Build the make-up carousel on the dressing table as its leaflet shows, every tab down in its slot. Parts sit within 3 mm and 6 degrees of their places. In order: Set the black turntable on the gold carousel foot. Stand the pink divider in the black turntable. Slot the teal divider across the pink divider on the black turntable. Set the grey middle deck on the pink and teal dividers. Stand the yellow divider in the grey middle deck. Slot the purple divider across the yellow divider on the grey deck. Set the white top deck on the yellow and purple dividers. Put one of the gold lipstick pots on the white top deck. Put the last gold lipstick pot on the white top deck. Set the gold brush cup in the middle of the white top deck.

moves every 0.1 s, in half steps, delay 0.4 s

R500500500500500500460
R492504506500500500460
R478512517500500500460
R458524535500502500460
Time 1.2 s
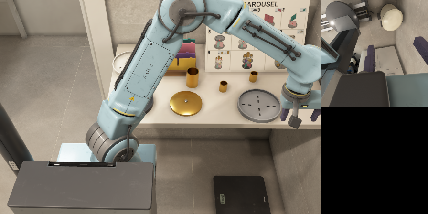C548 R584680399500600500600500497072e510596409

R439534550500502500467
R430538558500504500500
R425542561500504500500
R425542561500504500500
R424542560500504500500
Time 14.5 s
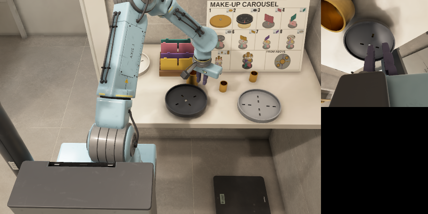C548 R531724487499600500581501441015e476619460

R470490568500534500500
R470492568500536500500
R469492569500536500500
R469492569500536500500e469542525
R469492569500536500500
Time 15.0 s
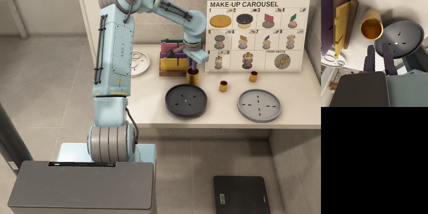C548 R524720504499600500559500419015e467624465

R470492568500536500500
R470490568502536499500
R472490566502534499500
R470492568500532500500
R478494553500522500500
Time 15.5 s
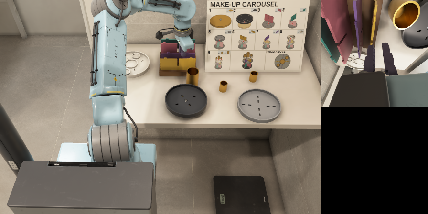C548 R515718522500600500529500404015e459635472

R483496540501510502500
R491496523501504502500
hold
hold
hold
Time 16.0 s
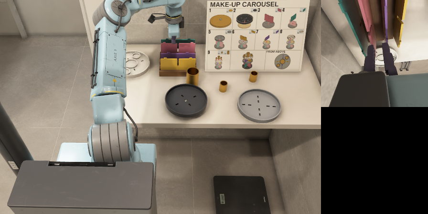C548 R508716539500600499500499400015e458646477

R505518497502500499500
R513534494
R511546495500502500500
R505550497
R500540493e490524507
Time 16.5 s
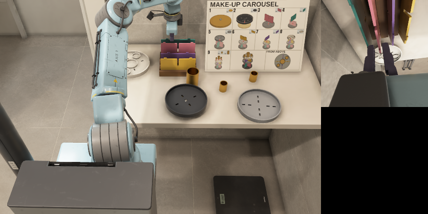C548 R507715542499600500498500400015e460647477

R501524490e488514503
Re496502501
R499502498
R500500500
hold
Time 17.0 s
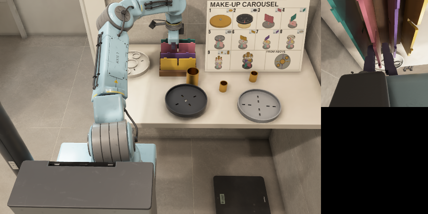C548 R508726540500600500497500400015e459653479

R500500500499500498485
hold
R498500501500500500500
hold
hold
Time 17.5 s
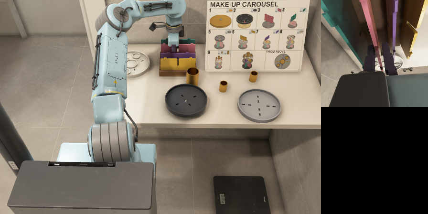C548 R508727540500600500497500400015e458653479

hold
R500498500
R500482500
R502460499
R501432497500496500500
R500414493500492500500
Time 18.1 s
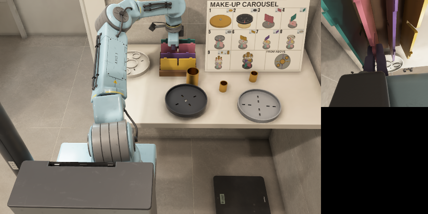C548 R508727540500600500497500400004e458653479

R502404482500488500500
R503408469500484500500
R505428449500482500500
R506448433500484500500e477434462
R508474418498484501500
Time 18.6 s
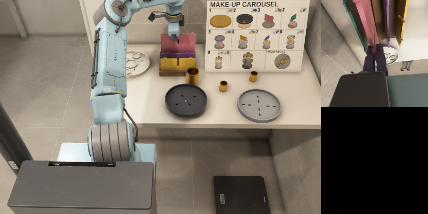C548 R508712539500600500501500400004e459645477

R509496405497482499500
R509516401500480500500
R510526402500480500500
R510536402499480498500e496464469
R509538405499480498500e500470474
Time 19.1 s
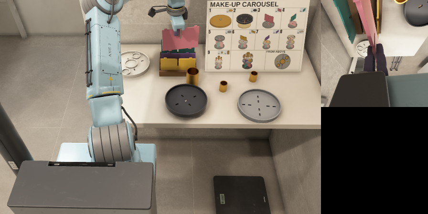C548 R510698522500600500517500402004e455627467

R508538404498480501500e510470475
R509538405498482501500
R509544412500482500500
R508546421499484498500
R506540443499490498500
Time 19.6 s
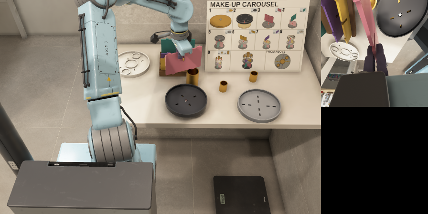C548 R513706495500600501536500407004e453614457

R503532469
R501518487500498500500
hold
R500500500
hold
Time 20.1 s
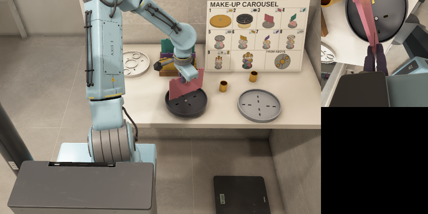C548 R515718475500600500548500412004e461609453

R501502502
R500510500
R499522498
R499524498
R500518500
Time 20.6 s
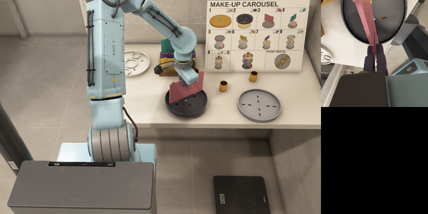C548 R515719475500600500548500412004e461609453

R502514499
R500512500
R500506500
hold
R500504500
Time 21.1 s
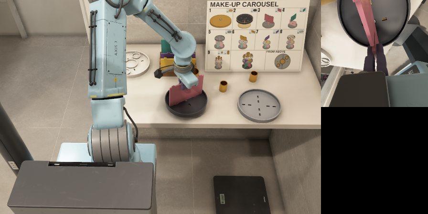C548 R515724474500600500548500412004e463612456

hold
R500504500500498500510
R500504500500498500509
hold
hold
R500496500
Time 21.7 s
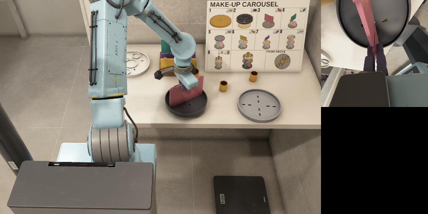C548 R515724474501600501548500412004e464612456

R498480501
R498462504
R497448507500502500500
R498446516e473484482
R497460543500508500500
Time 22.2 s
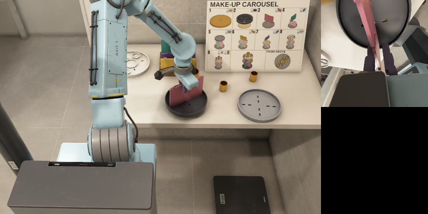C548 R515724474500600500549500413015e464612456

R492478572500514500500
R491494595498520501500
R488502606500522500500
R488506609500524500500
R489506610500524500500
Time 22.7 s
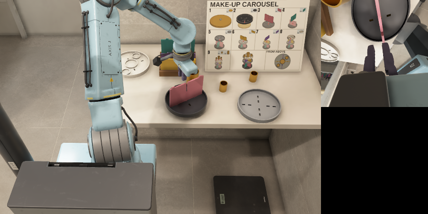C548 R514712481501600501545500411015e458609452

R489508610500524500500e494570549
R489510610503524501500e500572548
R489508608503524501500
R491506609501524502500
R492506604500522500500
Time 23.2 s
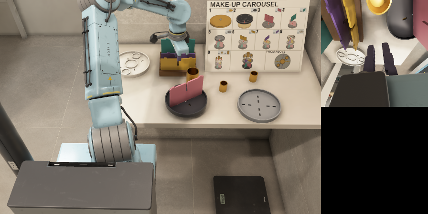C548 R511713510501600499525499403015e453623464

R492508596502520499500
R492506579503516501500
R495504558
R499502532503504501500
hold
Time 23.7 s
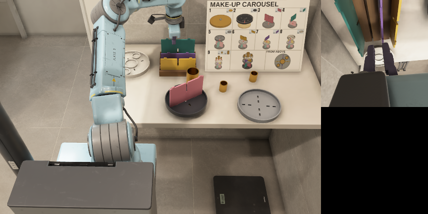C548 R508715538500600499503499400015e457642475

R501500502500500500500
R501498502
R501500502
hold
R506514501
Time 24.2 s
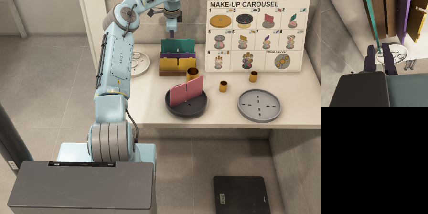C548 R507716548500600500497500400015e464653479

R511528502
R510542501
R504546499502500499500
R502538499
R501526497
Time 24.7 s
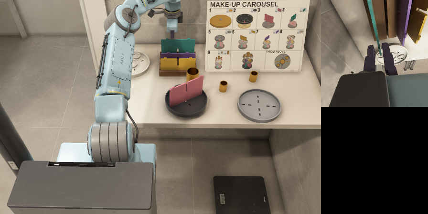C548 R508718549500600500497500400015e465654480

R501516497
Re497506502
hold
hold
R500498500500500500485
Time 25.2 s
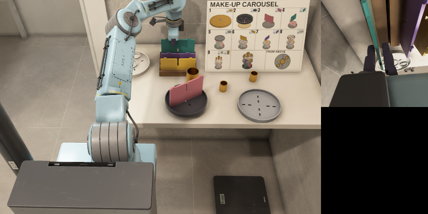C548 R509727548500600500497500400015e466659481

hold
hold
hold
hold
hold
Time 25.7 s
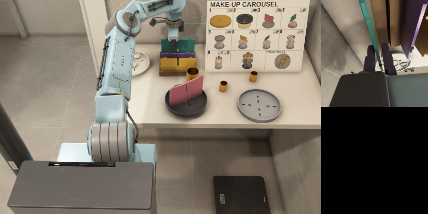C548 R509727548500600500497500400010e465659481

hold
R500484500
R500464500
R501438494500504500500
R502420489500512500500
R504414473500522500500
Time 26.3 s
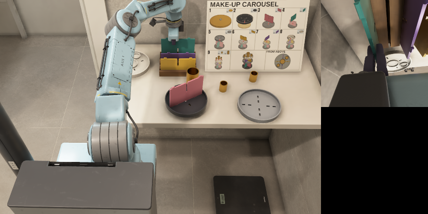C548 R509727548500600500497500400004e465659481

R505422456500532500500e470442479
R507436438500536500500e457440475
R509448427500536500500e455440472
R513460417500538500500
R512470413498538501500
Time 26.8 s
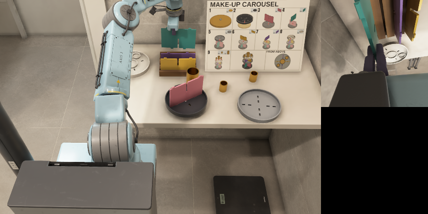C548 R509711546500600500488500401004e464649478

R511476411498536501500
R513482407500536500500
R513486407500536500500e467470476
R513488410500538500500
R513490410497538499500
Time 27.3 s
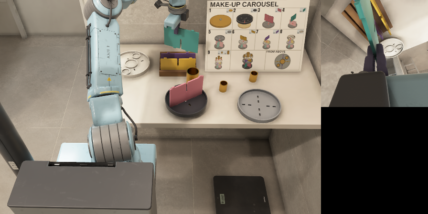C548 R512698526500600501455501410004e453633470

R513490407497536499500
R513492410500536500500
R510498414500534500500
R511508433498524501500
R506518455498514501500
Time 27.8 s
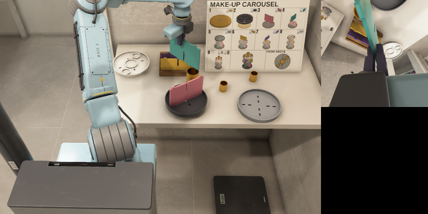C548 R515694501500600501428501431004e445624463

R503516479
R500506493
hold
hold
R500516500499500498500
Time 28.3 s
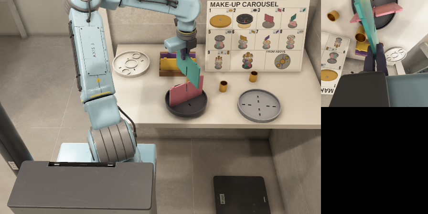C548 R518694482500600501413500451004e443620460

R499534498499498498500
R499546498e498532523
R500546500e501532523
R500548500
R500548500
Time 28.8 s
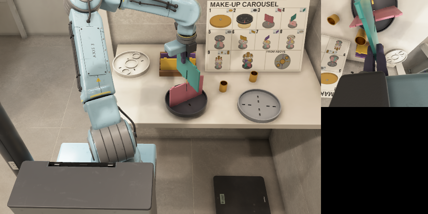C548 R518699481501600500413500451004e442622462

R500548500
R500548500
R500546500
R500546500
R500538500
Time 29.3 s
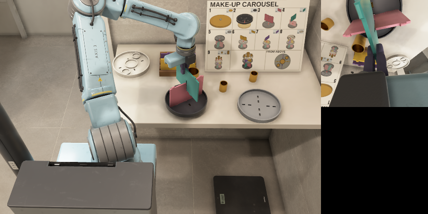C548 R518711481501600500413500451004e443629466

R500528500
R500520500
R500514500
R500508500
hold
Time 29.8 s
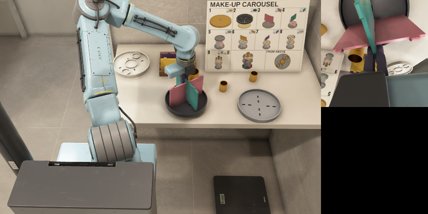C548 R518723481501600500413500451004e444636471

hold
R500506500500500500510
R500506500500500500509
hold
hold
R500488500
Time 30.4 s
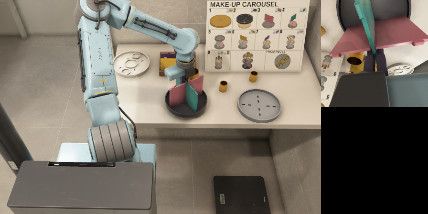C548 R518724481500600500413500451004e445638472

R503470501
R506450501e497474485
R507434503500498500500e498464479
R522436505500492500500e517462482
R548456507500482500500
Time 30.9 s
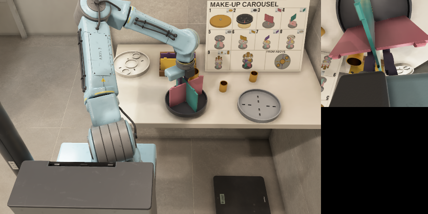C548 R518725481500600500413500451015e445638472

R574484514500474500500
R592508516500468500500
R603524518500464500500
R603536518500464500500
R599540516500462500500e600540513
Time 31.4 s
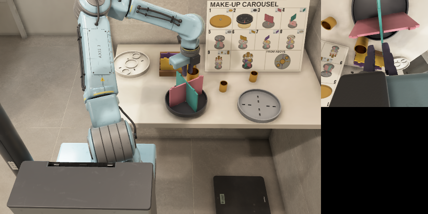C548 R524710482501600500416500445015e449629468

R599544516500462500500
R598546517502462499500
R598546517502464499500
R598546517499464498500
R599548519499462498500
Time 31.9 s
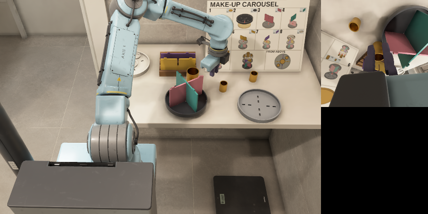C548 R550716486500600500438500421015e475635471

R598546517502464499500
R594544515502466499500
R581538514500472500500
R560530511500484500500
R533518507502494499500
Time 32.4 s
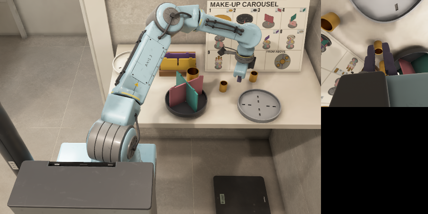C548 R576729491500600499469499405015e503649469

R512508504
R502502503
R499502503500500500500
hold
hold
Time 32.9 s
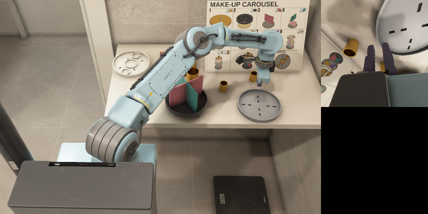C548 R595737494500600500489500401015e523664462

R499514496
R498528494e497518507
R498536494
R499534496
R501528494500502500500
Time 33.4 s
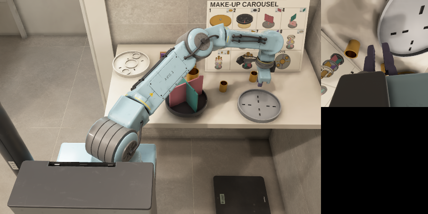C548 R595738494500600500489500401015e523665462

R499522496
R499510498500500500500
R500502500
hold
hold
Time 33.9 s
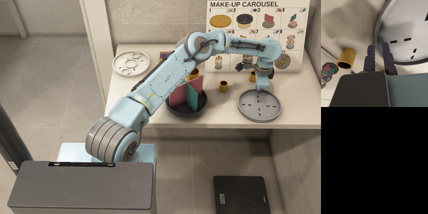C548 R595746493500600500489500401015e523669463

R500500500500500500485
hold
hold
hold
hold
hold
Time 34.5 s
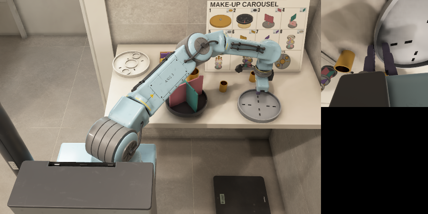C548 R595747493500600500489500401014e523670463

R500496500
R497482499
R493462497500496500500
R477438494498488501500
R456426488498480501500
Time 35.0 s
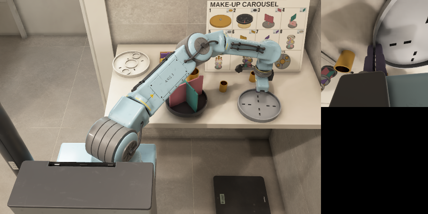C548 R595747493500600500489500401002e523670463

R435426481497474499500
R421436475497472499500
R413446473498472501500e422412506
R410454473498472501500
R408458472498472501500
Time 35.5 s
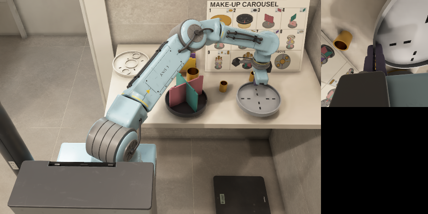C548 R587732490500600501502501400002e514652465

R405462472498472501500
R406464471497472499500
R405466472497472499500
R403464473497472499500e425436470
R406466473498476501500
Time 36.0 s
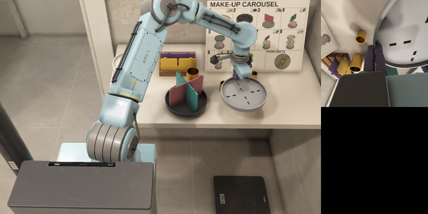C548 R565721484500600501526501403002e497633464

R406466473498486501500
R408466472
R409472474497498499500
R417482476
R439496483
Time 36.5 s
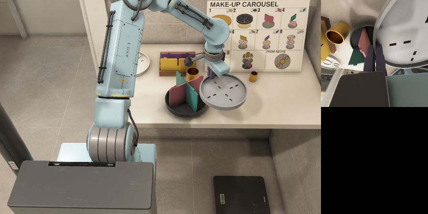C548 R539711476500600501548500412002e478614456

R465510490
R485510495e487504506
hold
hold
hold
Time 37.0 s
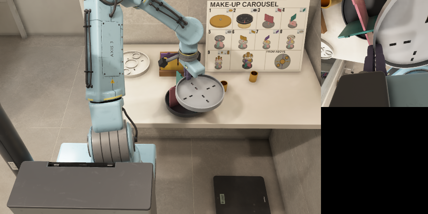C548 R519707470501600500549500413002e462603445

R494500523
R485502550
R477504575499500498500
R476504583
R476508583
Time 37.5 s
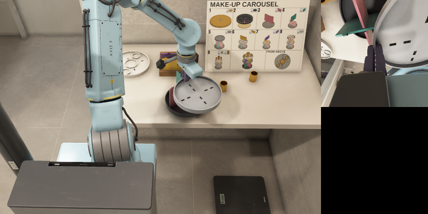C548 R518708470500600500549500413002e461603446

R480514571
R488518547
R493518522
R499516506
R501514502
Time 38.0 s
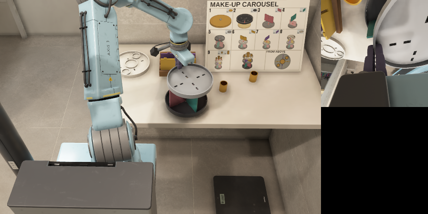C548 R511710490501600499549499413002e456610453

R500512500499500498500
R500510500
R499510498
R500512500e497510507
Re499510506
